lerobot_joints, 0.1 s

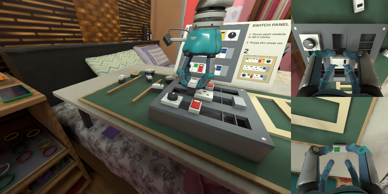R joints 79 74 -89 60 106 -76 51, 531 -548 74, 1 0 -100, 63 -77 1, 45, tips 0 -29 123, 29 0 124, 0 29 123, -29 0 123. L joints 118 12 -113 71 -50 61 92, 466 -43 92, 0 -1 -100, 88 47 0, 29, tips 0 22 122, 22 0 122, 0 -21 122, -21 0 122. Torso joints 387. Camera 165 22 203, 84 21 -50, 24 -97 0
{"right_j1.pos": 79.1, "right_j2.pos": 73.6, "right_j3.pos": -89.1, "right_j4.pos": 60.0, "right_j5.pos": 106.2, "right_j6.pos": -76.0, "right_j7.pos": 51.2, "right_grip.pos": 35, "right_thumb_x.pos": 0.0, "right_thumb_y.pos": -29.1, "right_thumb_z.pos": 123.1, "right_index_x.pos": 29.1, "right_index_y.pos": 0.0, "right_index_z.pos": 123.5, "right_middle_x.pos": 0.0, "right_middle_y.pos": 29.1, "right_middle_z.pos": 123.2, "right_ring_x.pos": -29.2, "right_ring_y.pos": 0.0, "right_ring_z.pos": 123.5, "left_j1.pos": 117.5, "left_j2.pos": 12.4, "left_j3.pos": -113.3, "left_j4.pos": 70.8, "left_j5.pos": -49.5, "left_j6.pos": 60.5, "left_j7.pos": 92.5, "left_grip.pos": 23, "left_thumb_x.pos": 0.0, "left_thumb_y.pos": 21.6, "left_thumb_z.pos": 121.9, "left_index_x.pos": 22.0, "left_index_y.pos": 0.0, "left_index_z.pos": 122.1, "left_middle_x.pos": 0.0, "left_middle_y.pos": -20.8, "left_middle_z.pos": 122.3, "left_ring_x.pos": -21.3, "left_ring_y.pos": 0.0, "left_ring_z.pos": 121.9, "t1.pos": 387.3}

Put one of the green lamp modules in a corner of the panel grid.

{"right_j1.pos": 78.0, "right_j2.pos": 72.3, "right_j3.pos": -89.0, "right_j4.pos": 58.5, "right_j5.pos": 106.2, "right_j6.pos": -75.1, "right_j7.pos": 51.2, "right_grip.pos": 35, "right_thumb_x.pos": 0.0, "right_thumb_y.pos": -29.3, "right_thumb_z.pos": 123.7, "right_index_x.pos": 29.2, "right_index_y.pos": 0.0, "right_index_z.pos": 123.5, "right_middle_x.pos": 0.0, "right_middle_y.pos": 29.2, "right_middle_z.pos": 123.1, "right_ring_x.pos": -29.3, "right_ring_y.pos": 0.0, "right_ring_z.pos": 123.4, "left_j1.pos": 116.8, "left_j2.pos": 11.8, "left_j3.pos": -113.8, "left_j4.pos": 70.5, "left_j5.pos": -49.9, "left_j6.pos": 59.7, "left_j7.pos": 93.0, "left_grip.pos": 11, "left_thumb_x.pos": 0.0, "left_thumb_y.pos": 14.6, "left_thumb_z.pos": 119.9, "left_index_x.pos": 11.0, "left_index_y.pos": 1.0, "left_index_z.pos": 118.1, "left_middle_x.pos": 1.0, "left_middle_y.pos": -9.8, "left_middle_z.pos": 118.3, "left_ring_x.pos": -12.3, "left_ring_y.pos": 1.0, "left_ring_z.pos": 118.9, "t1.pos": 387.3}
